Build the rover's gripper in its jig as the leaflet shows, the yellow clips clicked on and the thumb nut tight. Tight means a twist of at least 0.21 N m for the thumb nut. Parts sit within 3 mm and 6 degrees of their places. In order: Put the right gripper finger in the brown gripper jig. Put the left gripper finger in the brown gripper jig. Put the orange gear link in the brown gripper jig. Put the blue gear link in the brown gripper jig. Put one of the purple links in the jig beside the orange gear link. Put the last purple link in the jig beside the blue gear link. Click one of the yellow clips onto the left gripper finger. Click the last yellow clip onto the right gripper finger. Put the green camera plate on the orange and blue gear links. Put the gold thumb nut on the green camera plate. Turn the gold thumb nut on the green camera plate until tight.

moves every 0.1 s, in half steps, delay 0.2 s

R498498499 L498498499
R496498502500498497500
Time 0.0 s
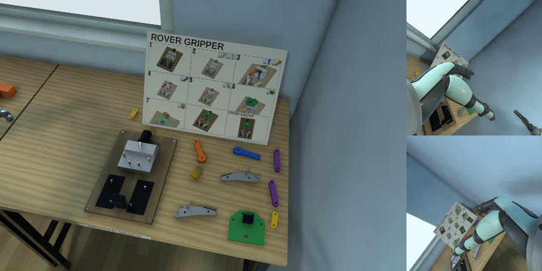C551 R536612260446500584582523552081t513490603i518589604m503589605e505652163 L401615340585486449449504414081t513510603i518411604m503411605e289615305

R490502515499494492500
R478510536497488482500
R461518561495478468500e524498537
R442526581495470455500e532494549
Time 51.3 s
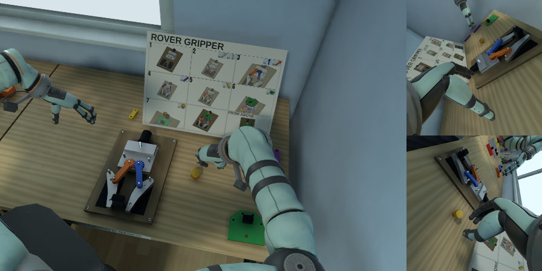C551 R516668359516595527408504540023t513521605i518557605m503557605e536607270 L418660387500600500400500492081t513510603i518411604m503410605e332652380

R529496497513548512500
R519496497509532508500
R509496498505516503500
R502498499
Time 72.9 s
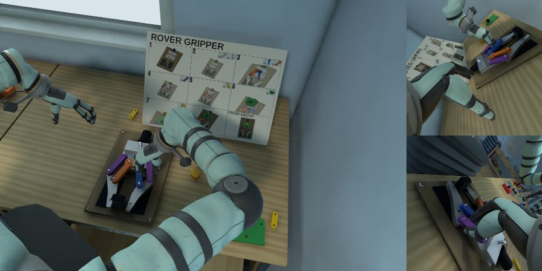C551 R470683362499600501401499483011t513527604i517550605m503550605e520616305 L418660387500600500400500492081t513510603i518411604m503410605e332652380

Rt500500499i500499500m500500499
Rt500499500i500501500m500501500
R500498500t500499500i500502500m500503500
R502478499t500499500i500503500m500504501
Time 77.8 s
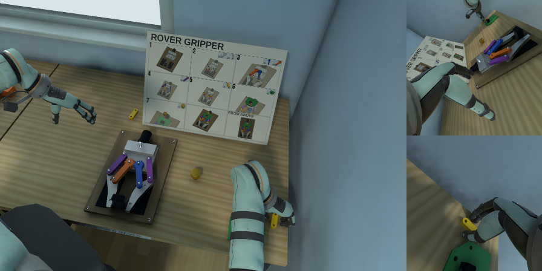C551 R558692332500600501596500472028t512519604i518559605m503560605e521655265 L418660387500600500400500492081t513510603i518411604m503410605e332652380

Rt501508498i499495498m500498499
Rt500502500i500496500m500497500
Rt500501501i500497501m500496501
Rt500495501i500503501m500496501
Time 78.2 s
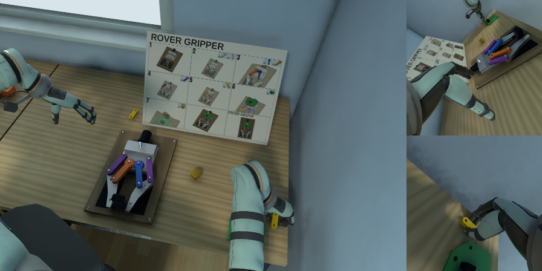C551 R558692332500600501596500472014t513527603i517553604m503555605e521655265 L418660387500600500400500492081t513510603i518411604m503410605e332652380

Rt500503499i500498499m500500499
R499488498t501510497i500494498m500499499e506492500
R499468498500498500500t501517495i499488496m500496498
R492452499500488497500t502516495i499489496m500494498
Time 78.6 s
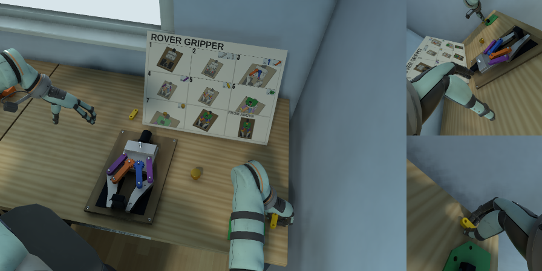C551 R558691332500600501596500472013t513526604i518552605m503552605e521655265 L418660387500600500400500492081t513510603i518411604m503410605e332652380

R480450501503472495500i499489496
R464454504508456488500
R444460508512444480500
R430466510512436474500
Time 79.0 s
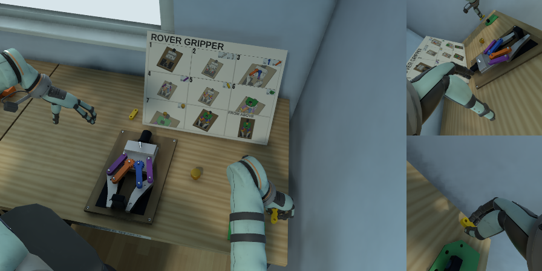C551 R555682333503600503599497487010t513528604i517551605m503551605e523653262 L418660387500600500400500492081t513510603i518411604m503410605e332652380

R425476511512434471500e514474439
R427482512511432473500e516466445
R425486513505430478500e515462453
R427490512496430483500e517456467
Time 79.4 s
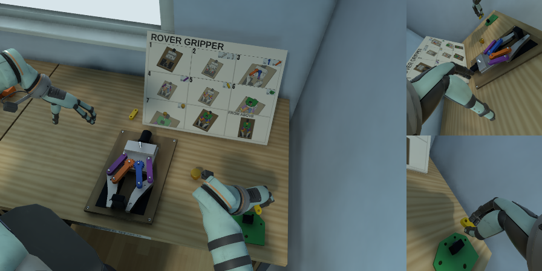C551 R541676336519597517591476533010t513528604i517550605m503551605e525649249 L418660387500600500400500492081t513510603i518411604m503410605e332652380

R431490514488430489500e520450480
R432492516483430496500e523444493
R434492514479430500500
R435492516479428500500
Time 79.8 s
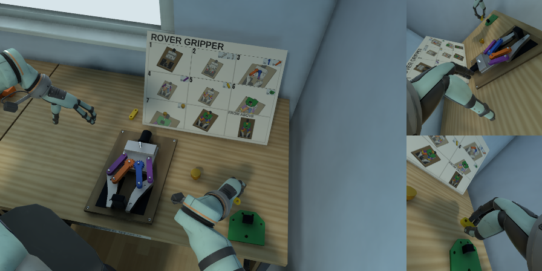C551 R525674339519595523559470575010t513528604i517550605m503551605e529640242 L418660387500600500400500492081t513510603i518411604m503410605e332652380

R435492516483428499500
R434492514490428495500
R432490513498426491500
R434490511502426487500
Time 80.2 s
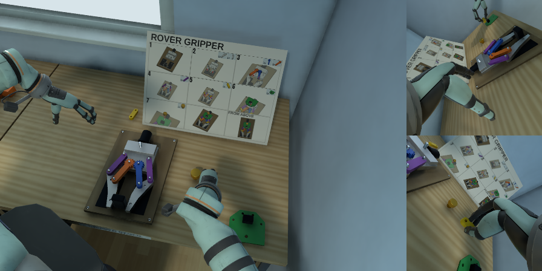C551 R510673343511598517511482598010t513528604i517550605m503551605e533629244 L418660387500600500400500492081t513510603i518411604m503410605e332652380

R434492511507428484500
R435494513507428484500t500515495
R435494513506428485500
R434492514501430486500
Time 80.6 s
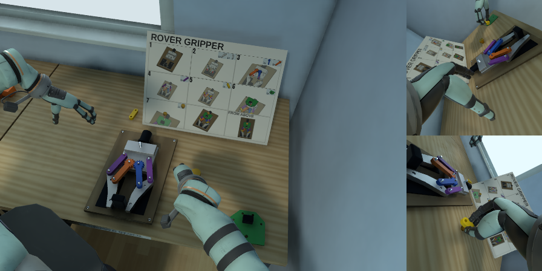C551 R495672346511596525456482588010t513528604i517550605m503551605e535624249 L418660387500600500400500492081t513510603i518411604m503410605e332652380

R429492515498428486500
R429492515496428485500
R429492515496428485500
R428492517491428486500
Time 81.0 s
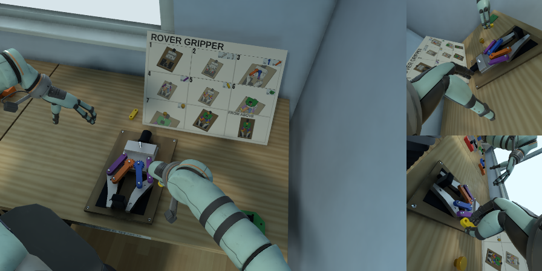C551 R481671349507595531415490552010t512528604i517550605m503551605e536619262 L418660387500600500400500492081t513510603i518411604m503410605e332652380

R428492517484430487500
R428494517478432490500
R426496518474434491500
R426500518472436492500
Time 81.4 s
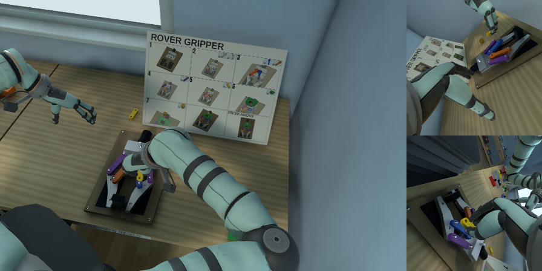C551 R465670353501597524400501500010t512528604i517550605m503551605e532617284 L418660387500600500400500492081t513510603i518411604m503410605e332652380

R426504518474440493500
R438510513479448494500
R457516508489460496500
R476522502496474498500
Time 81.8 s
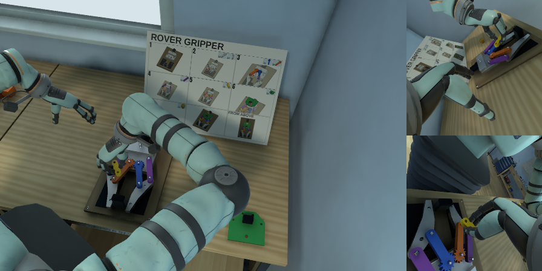C551 R449672357500600504412502453010t512528604i517550605m503551605e515617310 L418660388500600500400500492081t513510603i518411604m503410605e332652380

R492526499499488498500
R499520496
hold
hold
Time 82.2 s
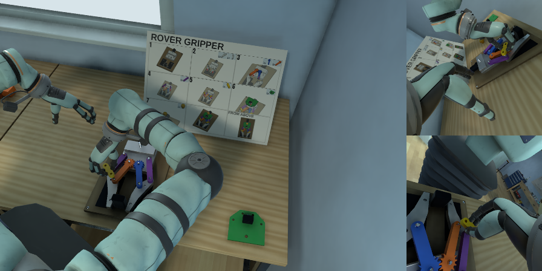C551 R444677358501600500421500439010t512528604i517550605m503551605e505619319 L418660387500600500400500492081t513510603i518411604m503410605e332652380

hold
hold
Rt502515495
hold
hold
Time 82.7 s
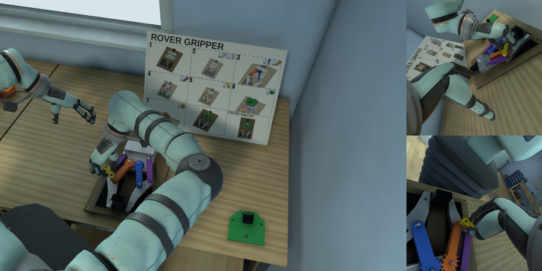C551 R444678358501600500421501439010t512528604i517550605m503551605e505620319 L418660387500600500400500492081t513510603i518411604m503410605e332652380

R506498498498500504500
R509500498497502505500
R506504498
R502506496
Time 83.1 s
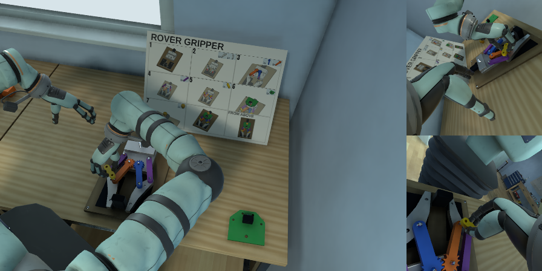C551 R445678358499600499421499439010t512528604i517550605m503551605e505621318 L418660387500600500400500492081t513510603i518411604m503410605e332652380

R500506497
R500506497
R500508497
R500510497
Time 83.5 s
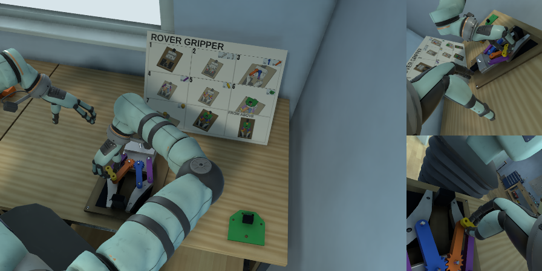C551 R445680358498600499420498440010t512528604i517550605m503551605e505622318 L418660387500600500400500492081t513510603i518411604m503410605e332652380

hold
hold
Rt502511497i500492498m500496499 L512504511502504499500t500498501i500502501m500503500
R500498497t501504499i500497499m500499499 L522512526505510496500t500492501i500508501m500508500
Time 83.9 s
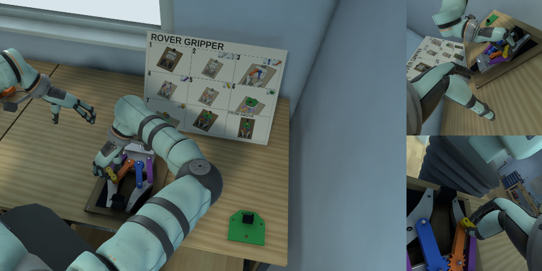C551 R445681358498600499420498440010t512528604i517550605m503551605e505623318 L418660387500600500400500492081t513510603i518411604m503410605e332652380

R500496497t500499500i500501500m500501500 L534520540509514492500t500489501i500511501m500512500
R500492497t500499500i500501500m500501500 L543526550517518489500t500488500i500512500m500512500e549546487
R500474497t500498500i500502500m500502500 L552532561524524485500t500488500i500511500m500512500e560552481
R503456495500502500500t500498500i500502500m500503500 L555536569527528485500t500488500i500511500m500512500e564544483
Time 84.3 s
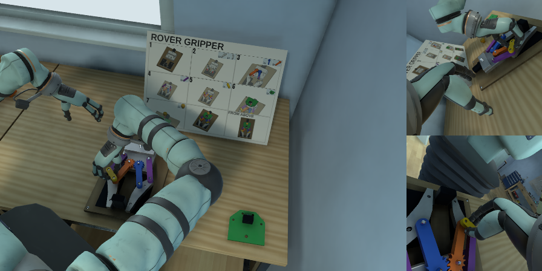C551 R445681358498600499420498440013t512526604i517551605m503552605e505623318 L423664395504600504400504501069t513502605i518421606m503420605e336656379

R516454491503518500500t500497500i500504500m500504500 L554536567522528489500t500486500i500512500m500512500e567526496
R532462486508536501500 L553532563519526495500t500488500i500511500m500512500e566510510
R551472480517552501500t501498500 L548528557516522497500t500492499i500504499m500502499e560502512
R566480476525562505500 L542522546513518497500t500501500i500502500m500501500
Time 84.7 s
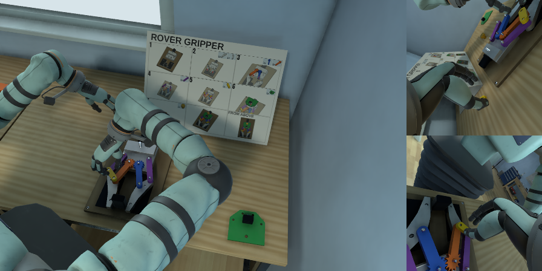C551 R447673357499600501415499448018t512524604i517554605m503555605e508619316 L436673410516597517403512523040t513487605i518434605m504434605e350664377

R569486473528568508500i500501500 L531516534510512497500t500499500i500502500m500502500
R568492472526570509500 L521510524509508498500t501490498i500508499m500505499
R565492474522570510500 L510504512t500499500i500502500m500501500
R564494477515570511500 L501500504t500494499i500504499m500502500
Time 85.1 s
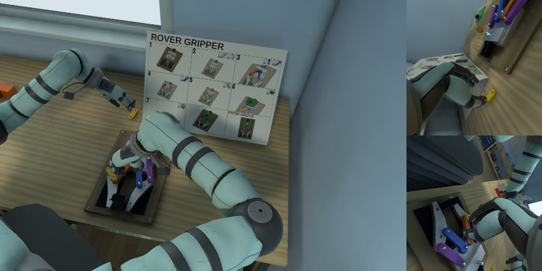C551 R462669353500598520400501494021t513523604i517556605m503556605e527617295 L444678420520595523407511536032t513483604i518439605m504438605e360664379

R566496479502572514500 Lt499503501i500498501m500500501
R565496481490572513500
R567496483482570513500
R568496482480568514500 Li500499500
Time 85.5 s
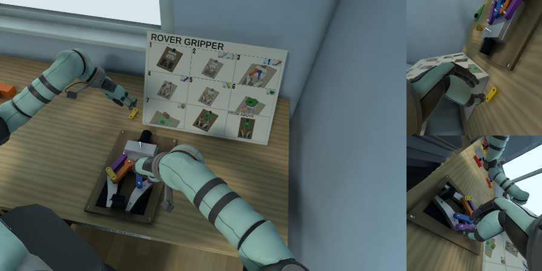C551 R477669348505597525412492548021t513523604i517556605m503556605e536616271 L445679422521595524408511537025t513479604i518442605m504440605e362663380

R567496480486566512500 Lt500501500
R561496480494560508500
R550496484498546504500
R535498489501530502500
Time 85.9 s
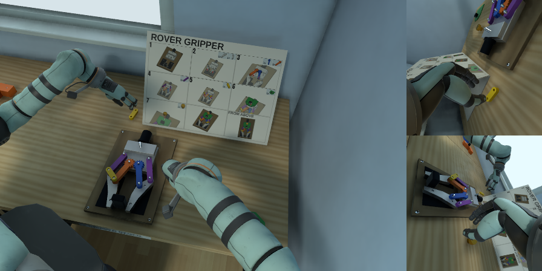C551 R492668344504599511448493585021t513523604i517556605m503556605e537611258 L445679422521595524408511537028t513481604i518440605m504440605e362663380

R518498493500516500500
R505496496500506500500
hold
R497498500
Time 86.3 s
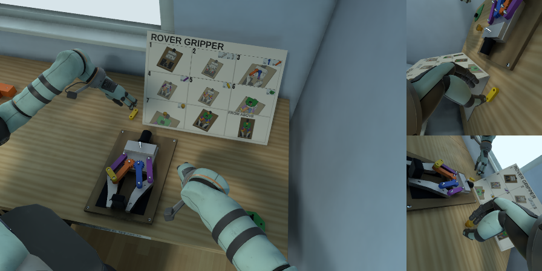C551 R499668342504599510466492594021t513523604i517556605m503556605e537610252 L445679422521595524408511537028t513481604i518440605m504440605e362663380

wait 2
L499494498
R496498498
hold
R497498500 L497496497
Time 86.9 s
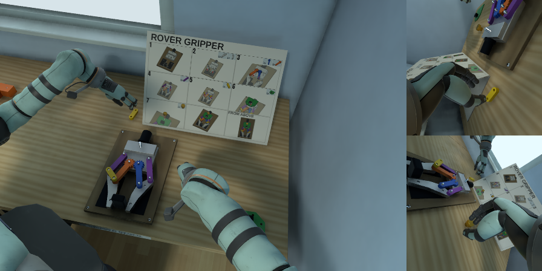C551 R499668342505599510467492594021t513523604i517556605m503556605e537610252 L445678422521595524408511537028t513481604i518440605m504440605e362663380

hold
hold
L505510506491500508500
L512524514479500518500
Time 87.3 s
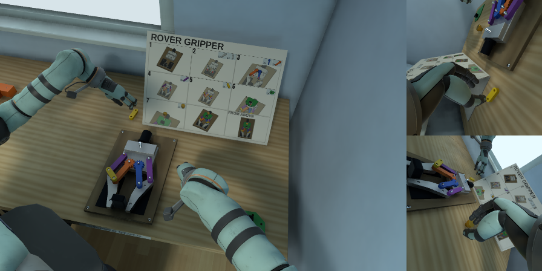C551 R498668342504599510466492594021t513523604i517556605m503556605e537610252 L445678421521595524408511537028t513481604i518440605m504440605e362663380

L514530517471498522500
L513532515471498522500
L509528511479500518500
L504524505488500510500
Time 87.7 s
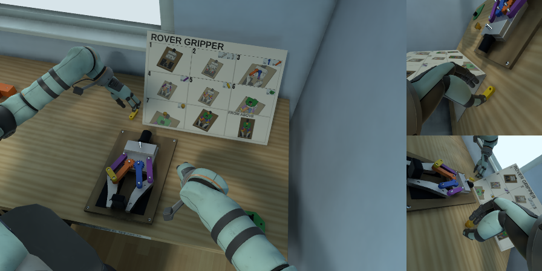C551 R498668342505599510466492594021t513523604i517556605m503556605e537610252 L447684424510599510407506535028t513481604i518440605m504440605e368658384

L500522500494500505500
L499518498
L499510498
hold
